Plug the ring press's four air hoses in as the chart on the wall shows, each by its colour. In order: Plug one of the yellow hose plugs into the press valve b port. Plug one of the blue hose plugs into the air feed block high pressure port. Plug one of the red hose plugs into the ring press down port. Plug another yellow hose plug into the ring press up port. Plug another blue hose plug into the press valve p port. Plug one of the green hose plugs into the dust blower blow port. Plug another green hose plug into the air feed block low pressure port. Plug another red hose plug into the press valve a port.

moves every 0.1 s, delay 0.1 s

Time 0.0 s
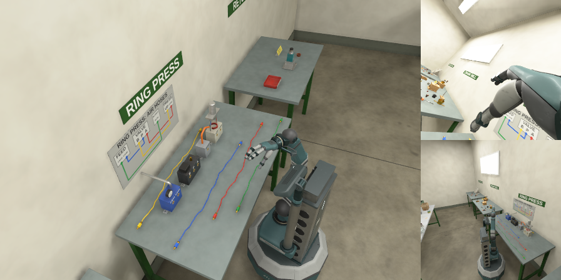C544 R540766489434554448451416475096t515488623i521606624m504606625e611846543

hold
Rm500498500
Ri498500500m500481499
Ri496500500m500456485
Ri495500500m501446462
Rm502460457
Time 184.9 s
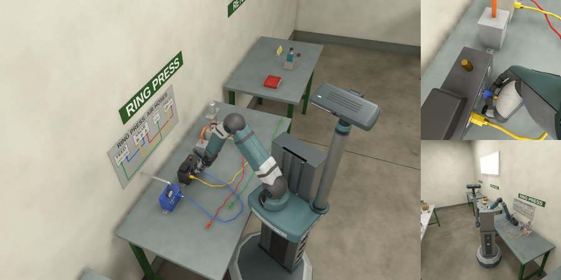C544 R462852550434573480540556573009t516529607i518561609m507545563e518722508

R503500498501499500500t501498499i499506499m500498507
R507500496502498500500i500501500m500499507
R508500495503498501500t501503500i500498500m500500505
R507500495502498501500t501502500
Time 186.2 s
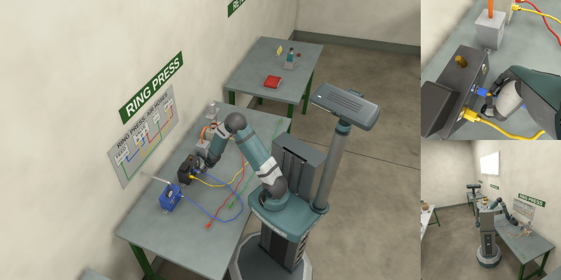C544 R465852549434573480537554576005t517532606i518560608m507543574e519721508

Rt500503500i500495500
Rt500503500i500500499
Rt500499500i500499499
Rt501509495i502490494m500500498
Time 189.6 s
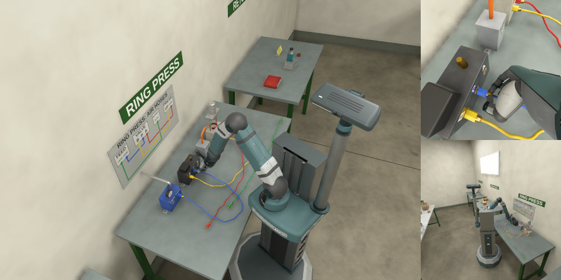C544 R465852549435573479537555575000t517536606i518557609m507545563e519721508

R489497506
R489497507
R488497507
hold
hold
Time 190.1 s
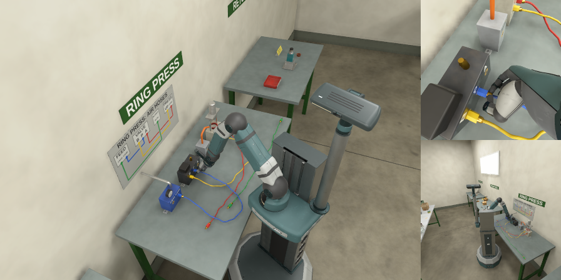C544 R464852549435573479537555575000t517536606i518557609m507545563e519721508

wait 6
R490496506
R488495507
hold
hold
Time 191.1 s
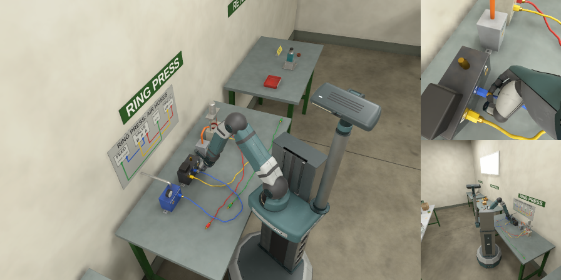C544 R464852549435573479537555575000t517536606i518557609m507545563e519721508

hold
R489496507501500501500
R489495507
R488494506
R488495506502498501500
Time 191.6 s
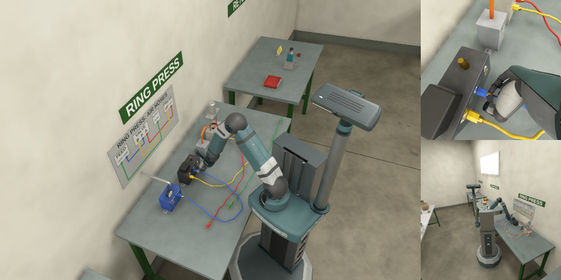C544 R464852549435573479538555574000t517536606i518557609m507545563e519721508

R488496506
hold
R489497507
hold
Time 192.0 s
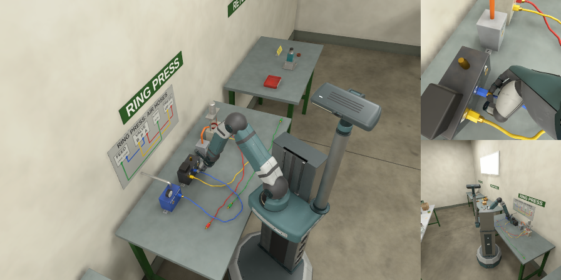C544 R464852549435573479537555575000t517536606i518557609m507545563e519721508

R489496507
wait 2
R491497504
R494499502
R497501500
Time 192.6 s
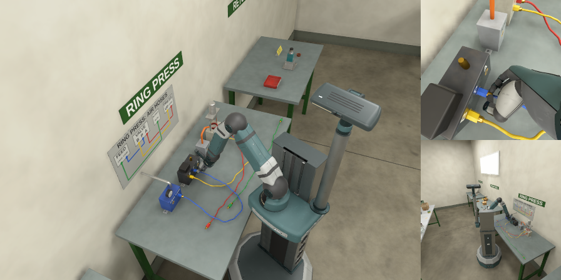C544 R464852549434573480537555575000t517536606i518557609m507545563e519721508

R500503498
R501503498
hold
hold
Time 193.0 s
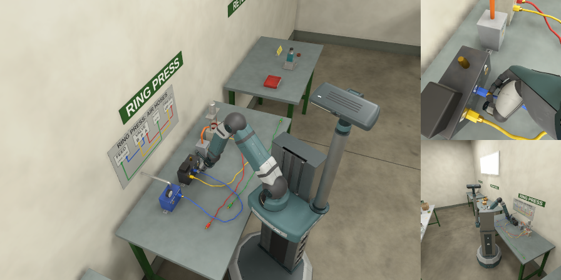C544 R464852549434572480536554576000t517536606i519557609m507545563e519721508

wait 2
Rt502514492i503485491
R500501499t500500499i500499500
Rt500498500i500502500
R501500499t500496500i500504500
R507494500500501500500t500491500i499511499m500499503
R513487502500503500500t500489502i499512499m500499507
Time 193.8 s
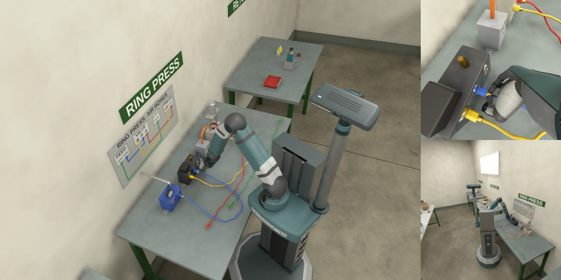C544 R464852549434573480536554576004t517533606i518560609m507545563e519721508

R517479499500503500500t500494500i499507499m500499508
R516476492t500499500i500501500m500500506
R510476476500498500500m499500505
R503477461500494500500i500499500
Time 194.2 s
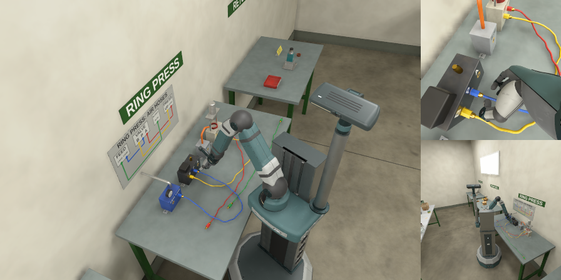C544 R471844547434572482538554575015t517525607i517569608m507543571e525715504

R499478454500491500500m500500502
R498479454500491499500
R497482461499492500500
R497487469499494500500
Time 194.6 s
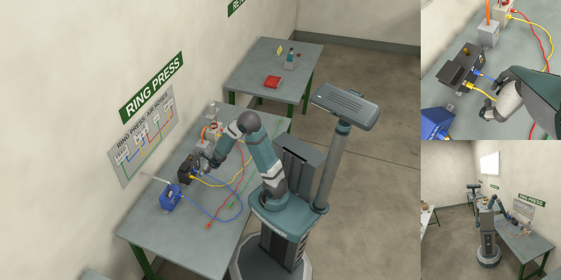C544 R472835529436573475530554579015t517526607i517568608m506543574e532707492

R497493482
R498498492
R499500498500499500500
R499500499
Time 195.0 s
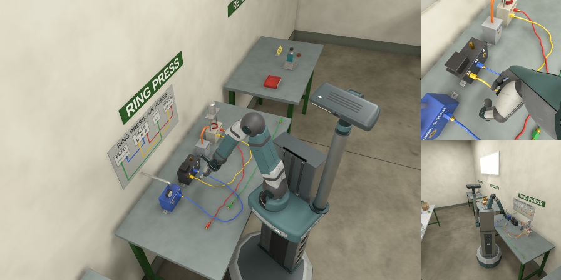C544 R472832523437572472527554580015t517526607i517568608m506543574e536704486

hold
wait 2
B499500498
B494500490
B487500478
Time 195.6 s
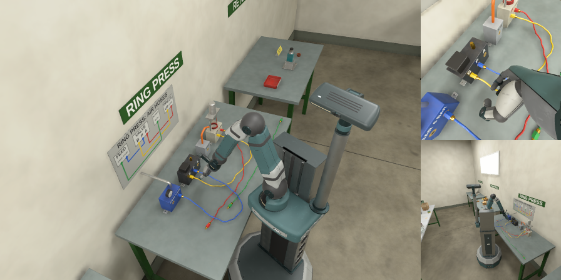C544 R472832523437573472526554580015t517526607i517568608m506543574e536704486

B480501465
R501500501 B474501453
R501500501 B469502443
B464502436
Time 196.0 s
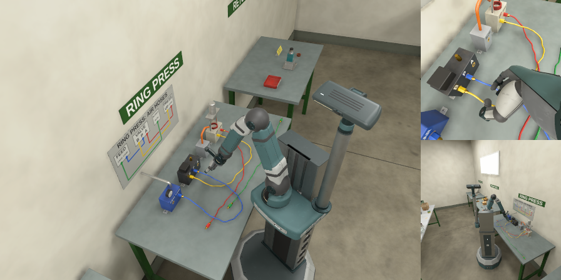C544 R482832537435573477533554577015t517526607i517568608m506543574e542704494

B460503429
B457503424
B455503419
B454504419
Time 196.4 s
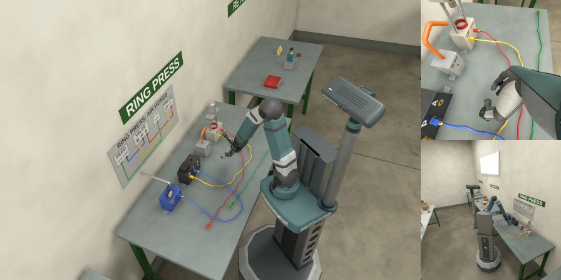C544 R508832564432573491548554569015t517526607i517568608m506543574e559704510

B454504418
B455504421
B457503426
B460503432
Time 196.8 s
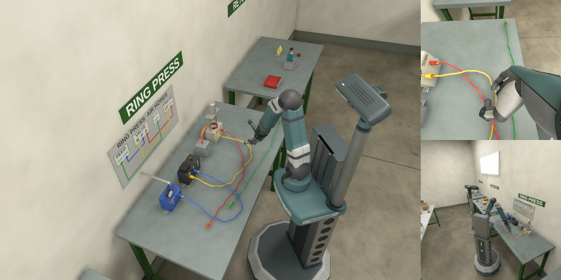C544 R545832587432573507563554556015t517526607i517568608m506543574e582704523

B465502438
B469502446
B475502456
B481501467
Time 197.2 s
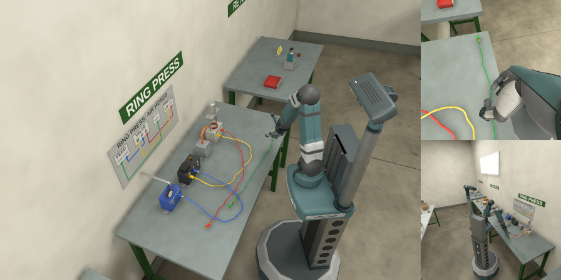C544 R578832599434573519572554543015t517526607i517568608m506543574e602704530

R499500500 B488501479
B495501490
R499500500
hold
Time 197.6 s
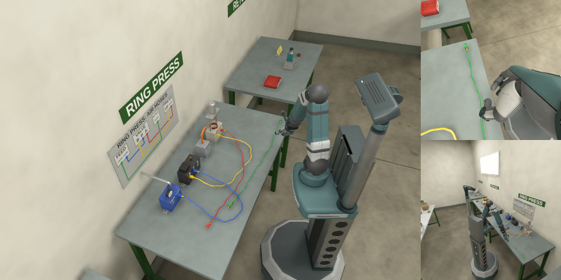C544 R590832602435572524575554538015t517526607i517568608m506543574e610704531

hold
hold
R487498496501494499500 B500500500
R472497492502488498500
